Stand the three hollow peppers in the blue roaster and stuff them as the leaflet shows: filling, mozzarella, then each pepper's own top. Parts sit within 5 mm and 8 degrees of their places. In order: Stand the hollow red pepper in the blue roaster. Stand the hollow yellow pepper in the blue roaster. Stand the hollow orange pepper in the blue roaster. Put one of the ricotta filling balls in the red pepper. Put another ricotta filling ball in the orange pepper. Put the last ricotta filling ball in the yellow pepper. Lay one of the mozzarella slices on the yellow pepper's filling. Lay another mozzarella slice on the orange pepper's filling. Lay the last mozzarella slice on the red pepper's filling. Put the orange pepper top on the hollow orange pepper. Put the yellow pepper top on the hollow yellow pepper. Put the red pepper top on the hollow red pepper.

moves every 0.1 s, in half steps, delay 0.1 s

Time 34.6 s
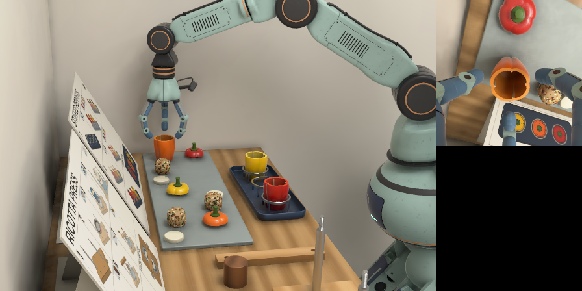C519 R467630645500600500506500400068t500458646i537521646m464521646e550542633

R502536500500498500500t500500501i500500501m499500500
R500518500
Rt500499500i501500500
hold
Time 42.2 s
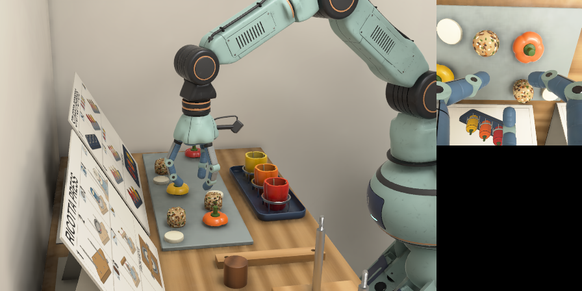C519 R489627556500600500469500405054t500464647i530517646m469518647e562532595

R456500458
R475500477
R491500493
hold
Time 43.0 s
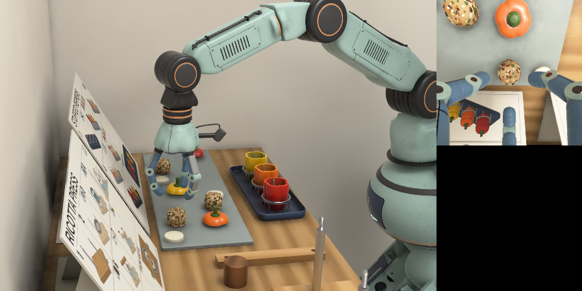C519 R481632549500600500469500405053t500465646i530517646m470517646e555545589

R498550500t500503499i496498499m504497499
R500546500t500501501i500500501m500500501
R500532500t500503499i496498499m503498499
R500516500t500500501i501500501m499501501
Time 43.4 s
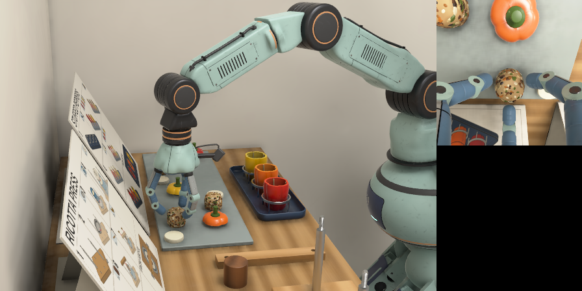C519 R481641549500600500469500405047t500468646i527516646m473516646e553548588

R500504500
hold
R500500500t500505500i496498500m504498500
hold
Rt500506500i495498500m505497500
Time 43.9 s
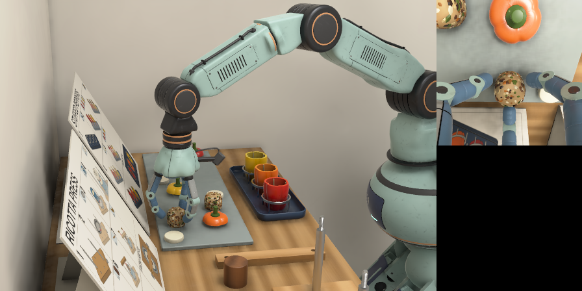C519 R481642549500600500469500405046t500469647i527515647m473516647e553549588

Rt500505500i496498500m504497500
Rt500504500i496498500m504497500
Rt500502499i498499499m502499499
Rt500505498i494496497m506497497
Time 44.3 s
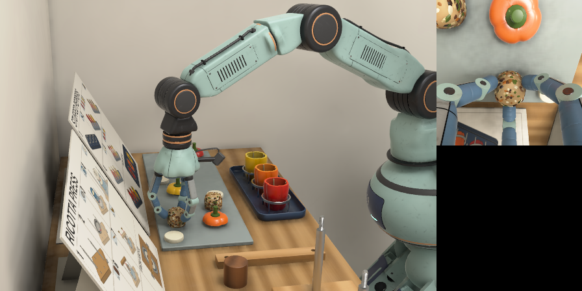C519 R481642549500600500469500405034t500476647i522513647m478513647e553549588

Rt500508496i490494495m510494495
Ri489494495m511494495
Rt500508497
hold
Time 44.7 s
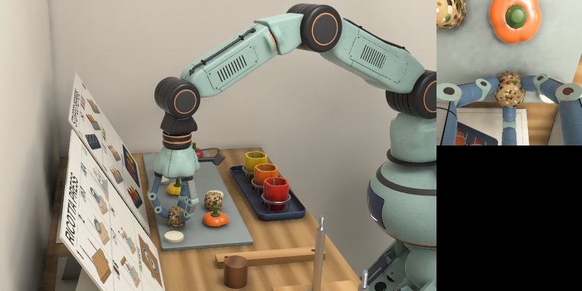C519 R481642549500600500469500405031t500477646i521512646m479512646e553549588

hold
R509476505
R517452510
R537438517
R556436527500502498500
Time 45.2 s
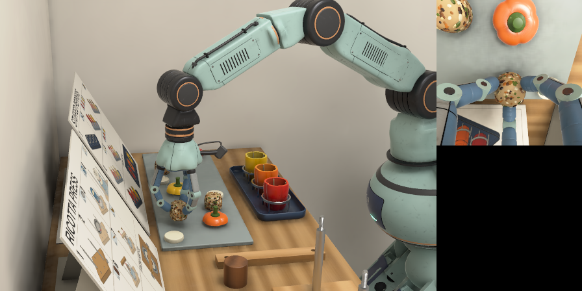C519 R483637550499600500469499405031t500477646i521512646m479512646e555545589

R567438533
R574444536
R580454540502502498500
R587464543
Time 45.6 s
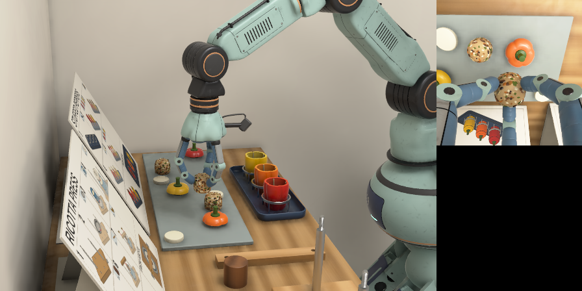C519 R497624557499600499468499405031t500477646i521512646m479512646e567527596

R593480544
R593492546
R591498544500502498500
R584500541
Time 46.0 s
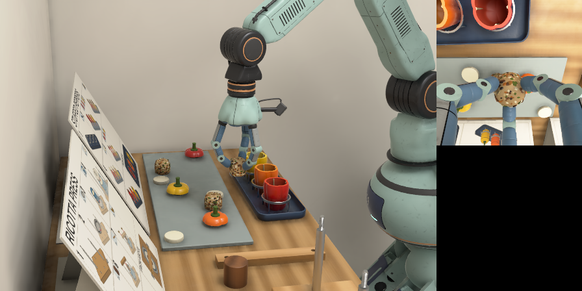C519 R517619566500600500467499405031t500477646i521512646m479512646e582513605

R571500535
R556500527
R532500516502502500500
hold
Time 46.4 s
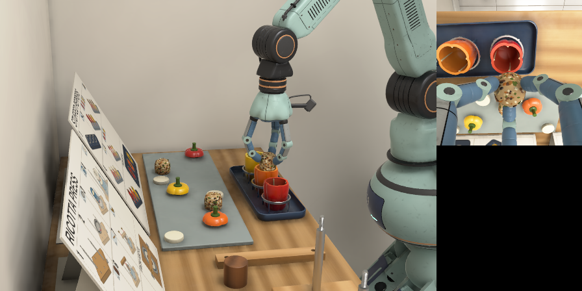C519 R533619574500600499467499406031t500477646i521512646m479512646e594507612

hold
hold
R508518503500500498500
R517536506
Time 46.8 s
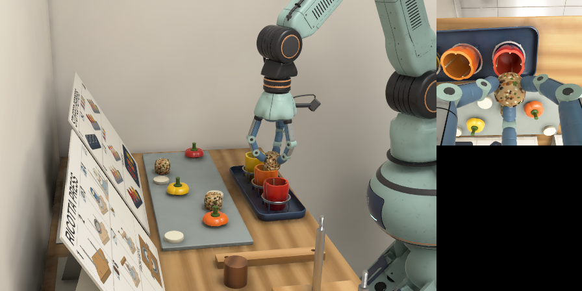C519 R534619575500600500466500406031t500477646i521512646m479512646e595506612

R515544504
R508542501
R504536499
R502526502i491494496
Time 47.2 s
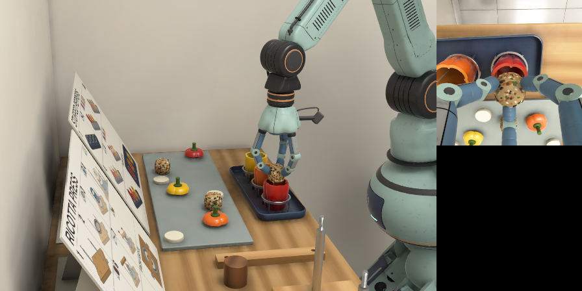C519 R537628575501600500466500406031t500477646i521512646m479512646e591508610

R500512502
R500504500
hold
hold
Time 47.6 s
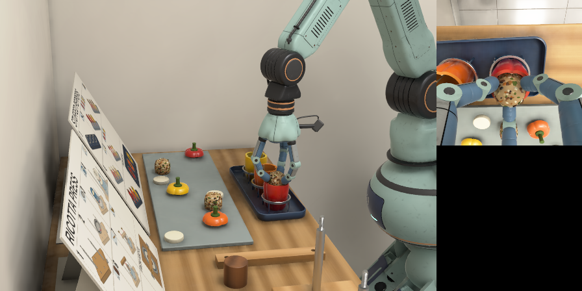C519 R537631575500600500466500406032t500477646i521512646m479512646e590509610

Rt500505498i493496497m507496497
Rt500502499i498498499m502499499
Rt500499500i501501500m499501500
Rt500497500i503502500m497502500
Rt500497500
hold
Rt500498500
Rt500498501i501500501m499500501
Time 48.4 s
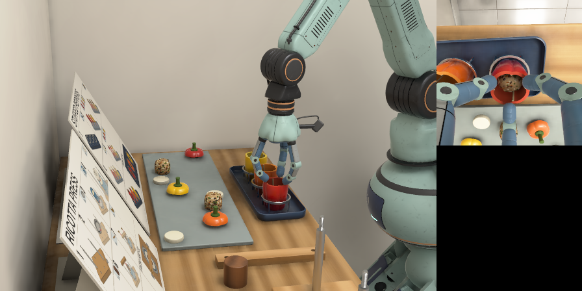C519 R537631575500600500466500406038t500474646i524514646m476514646e590509610

hold
Ri501501501
Rt500499500
R498498500t500494500i505503500m495503500
R490482499t500493500i506503500m494504500
R477468497
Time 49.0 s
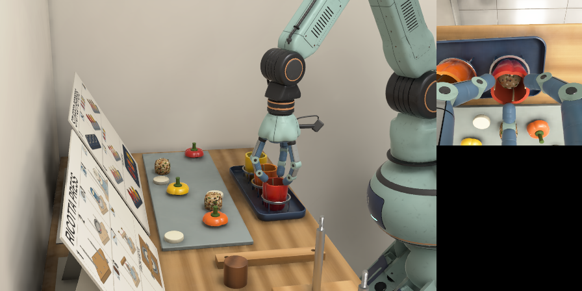C519 R537630575500600500466500406045t500469647i527515647m473515647e590508610

R451474493m497502500
R426488490
R412498488
R408502488
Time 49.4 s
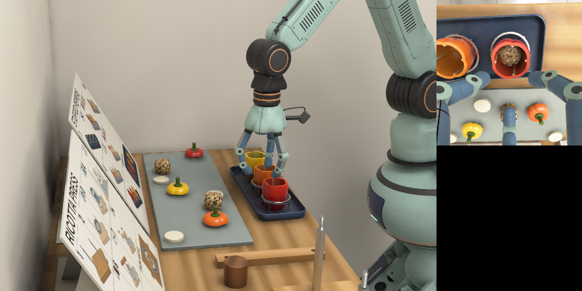C519 R526626574501600500466500406054t500465647i530517647m469518647e586511609

R412504488
R416506489
R430506491
R447504493500500502500
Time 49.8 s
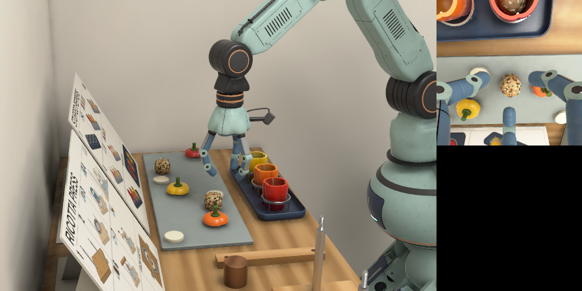C519 R507626572501600500466500406054t500465647i531517647m469518647e573519604

R469500496
R490500497
hold
hold
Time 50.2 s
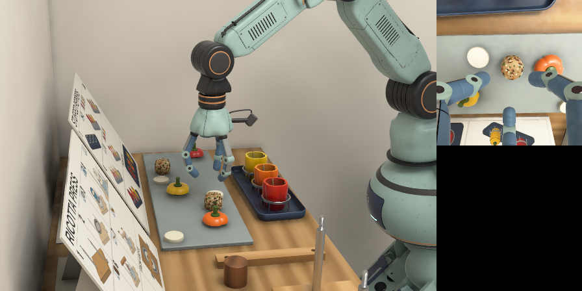C519 R499627571501600500466500406054t500465647i531517647m469518647e569523603

R506520497t500501500i499500500m501499500
R510542497t500505499i495497499m505497499
R510554497t500503500i497499500m503498500
R506554497t500504499i495497499m505497499
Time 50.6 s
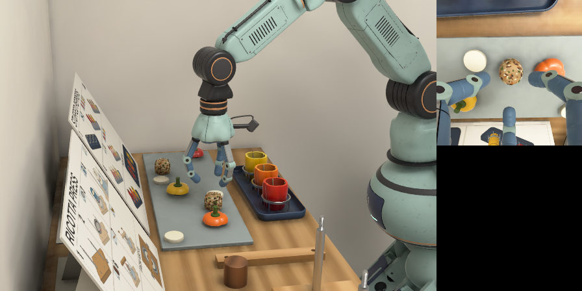C519 R500631570500600500466500406052t500466647i530517647m470517647e568524602

R504544499t500500501i500500501m500500501
R500532500500500502500t500499500i501500500
R500516500t500499500m499501500
hold
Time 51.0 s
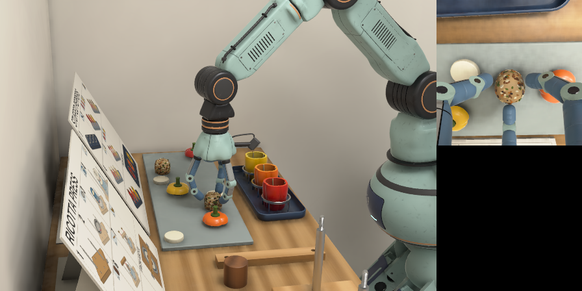C519 R501642570500600500466500406047t500468647i527516647m473516647e565528600

R500500500
Rt500506500i495497500m504497500
Rt500510500i491495500m508495500
Rt500502499i497498499m503498499
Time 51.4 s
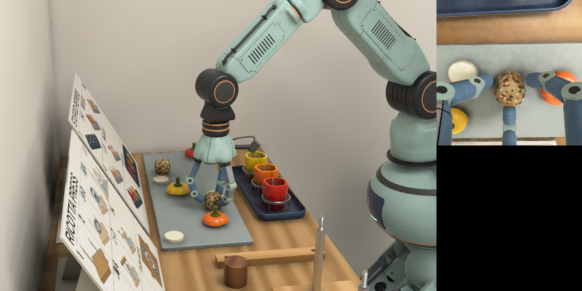C519 R501642570500600500466500406043t500471646i526515647m474515646e565528600

Rt500506498i492496497m508495497
Rt500508497i488494495m512493495
Ri489494496
hold
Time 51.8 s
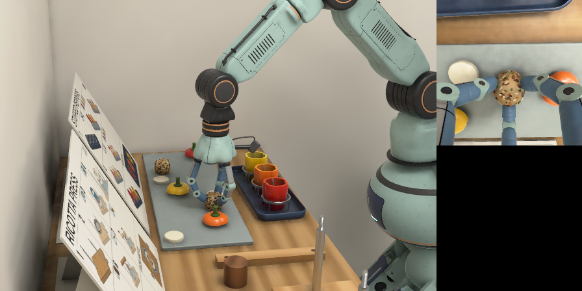C519 R501642570500600500466500406032t500476646i521512645m479512645e565528600

hold
R507478507
R519456518
R537446535
R555448551
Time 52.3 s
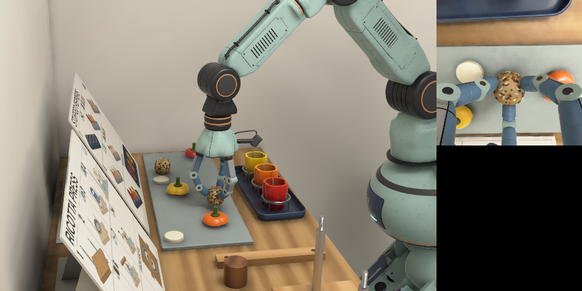C519 R503637572499600500466500406031t500476646i520511645m480511645e568525602

R565452560
R569454565
R567458564
R565460560
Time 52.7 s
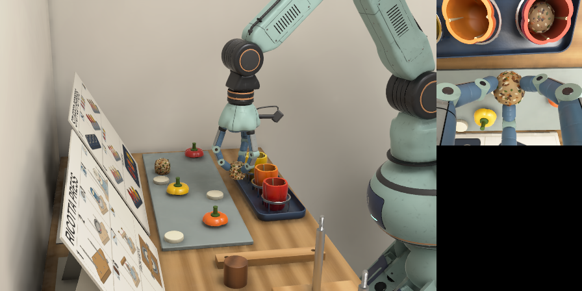C519 R516626584499600500466499406031t500476646i520511645m480511645e582512611

R553468551
R542476539
R525486521
R507494507
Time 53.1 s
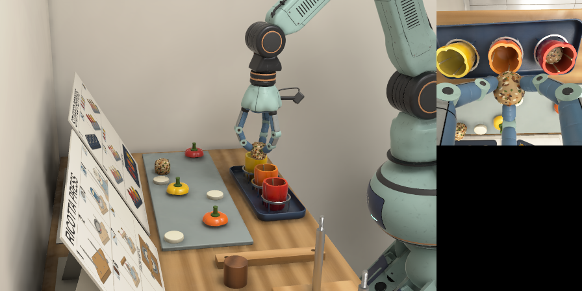C519 R529619596499600500466499406031t500476646i520511645m480511645e597505618

hold
hold
R508518503500500498500
R517536506
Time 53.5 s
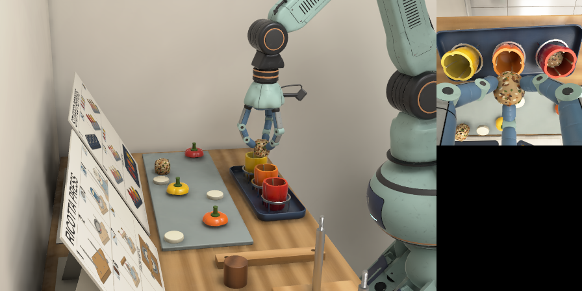C519 R529618596500600500466500406031t500476646i520511645m480511645e597505618

R515544504
R510546503
R506538501
R502526500
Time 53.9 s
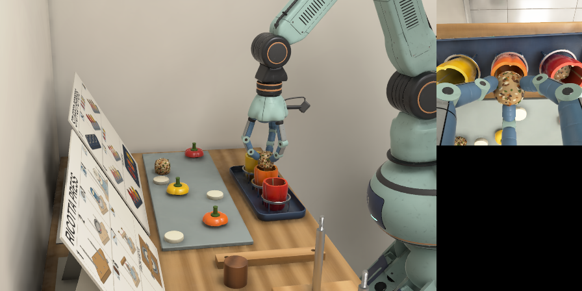C519 R532627597501600500466500406031t500476646i520511645m480511645e593506617

R502514500
hold
hold
hold
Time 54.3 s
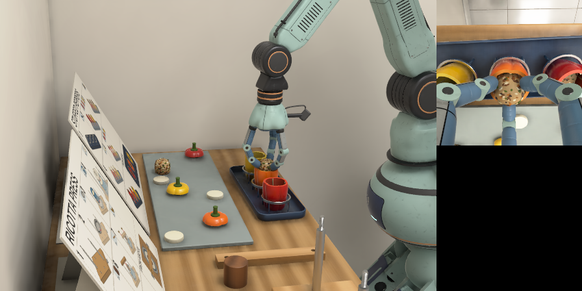C519 R533631597501600500466500406031t500476646i520511645m480511645e591507616

Rt500504499i496497499m505498499
Rt500501500i499500500m501500500
Rt500498500i502501500m498501500
Rt500497500
hold
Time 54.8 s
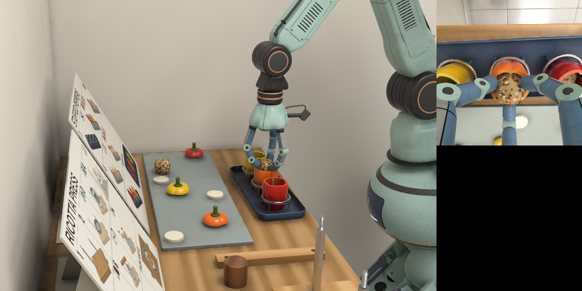C519 R533631597501600500466500406033t500475646i522512646m479512646e591507617

Rm499500500
Rt500499500i502501500m498501500
Ri502502501m498502501
Rt500499500m498502501
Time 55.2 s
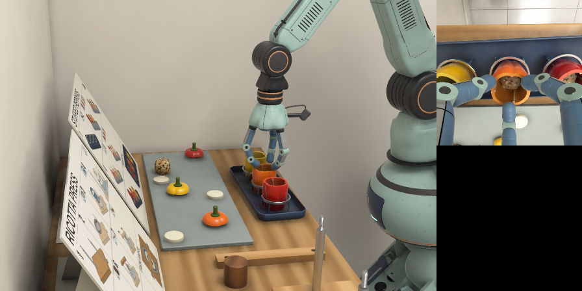C519 R533631597500600500466500406036t500473646i523513646m478513646e591507617

hold
Rt500499500i501501500m499501500
R494490503t500493500i507504500m493504500
R485474506
R465468513
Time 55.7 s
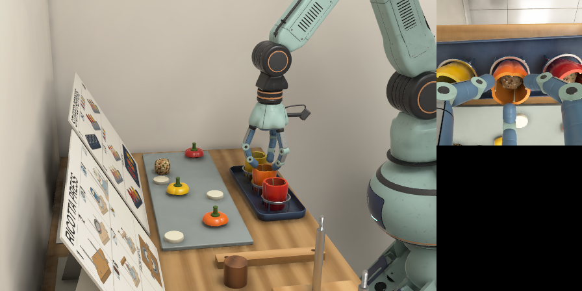C519 R532630597500600500466500406043t500471646i525515646m475515647e591507617

R440478522
R419492531
R410500534
R408502535
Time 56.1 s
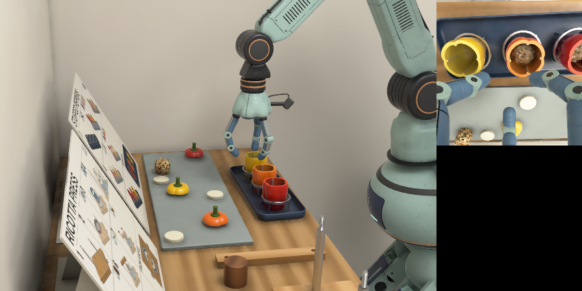C519 R521625602501600500466500406055t500465646i531518646m469518647e587509617

R410502534
R410502536
R410504534
R410504534
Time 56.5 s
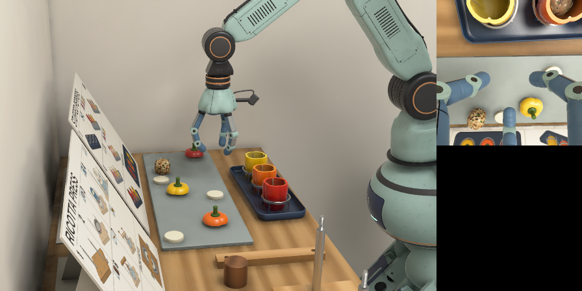C519 R498626611501600500466500406055t500465646i531518646m469518647e570520619

R408504535
R412504534501500504500
R416504532
R425502528
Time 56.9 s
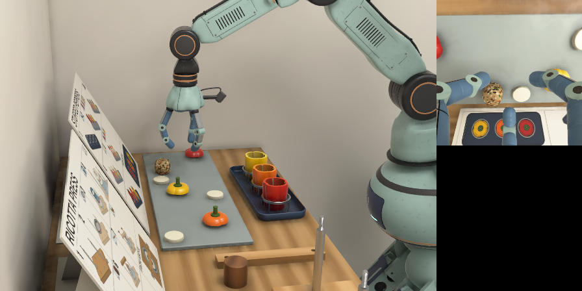C519 R478626619501600500466500406055t500465646i531518646m469518647e557532621

R438502523
R458502516
hold
R498500502
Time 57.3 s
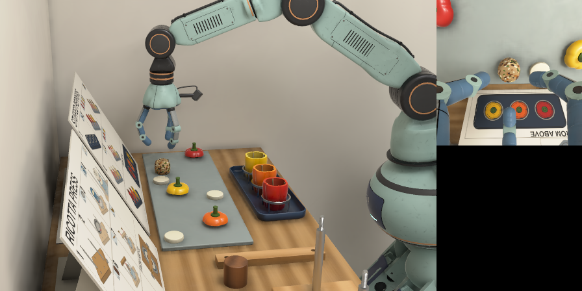C519 R467627623500600500466500406055t500465646i531518646m469518647e550540623

hold
R500500500
R500512498t500501500i498499500m502498500
R504532497t500504499i494496498m507496498
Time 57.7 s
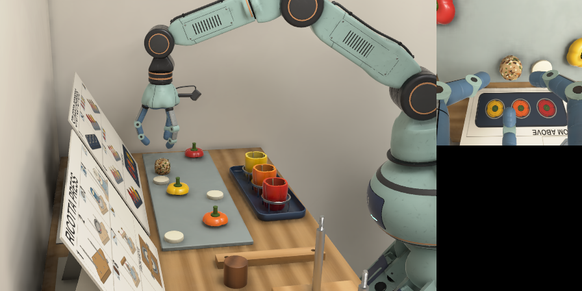C519 R467627623500600500466500406055t500465646i531518646m469518647e550540623

R506546499t500501500i499499500m502499500
R506554499t500504500i495497499m505497499
R504550499t500500501i500500501m500500501
R502540500t500504499i495497499m505497499
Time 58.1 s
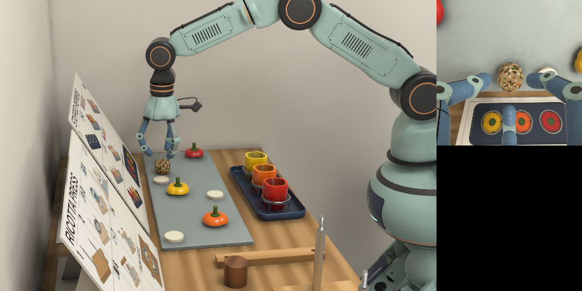C519 R468636623500600500466500406048t500467646i528516646m473516646e549542623

R500524500t500499501i501501501m498501501
hold
R500502500
Rt500505500i496498500m504498500
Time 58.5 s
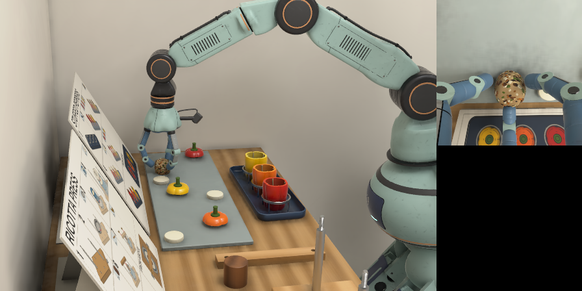C519 R468642623500600500466500406047t500468647i527516646m473516647e548544623

Ri496497500
Rt500506500
Rt500505500i496498500m504497500
Rt500505500i496498500m504497500
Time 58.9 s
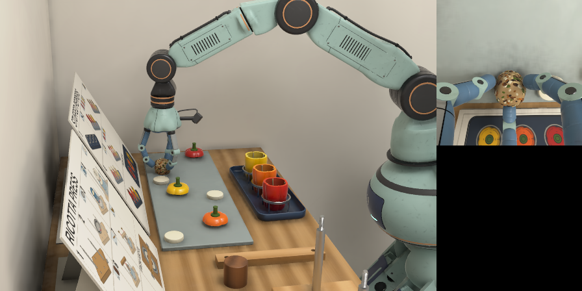C519 R468642623500600500466500406038t500473647i524514646m477514646e548544623

Rt500501500i499500500m501499500
Rt500504498i495497498m505497498
Rt500507497i491495496m509495496
Rt500509496i489494495m511494495
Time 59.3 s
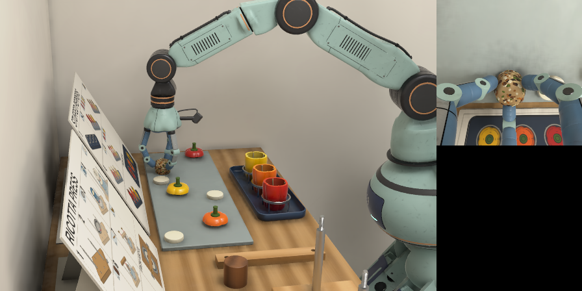C519 R468642623500600500466500406033t500476647i522513647m478512647e548544623

hold
Rt500507497
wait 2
R510480499
R524460497
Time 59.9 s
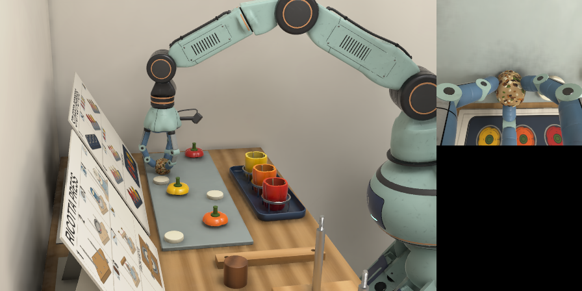C519 R468642623500600500466500406031t500477646i521512646m479512646e548544623

R546454496
R568458495
R584464495
R592468494502500498500
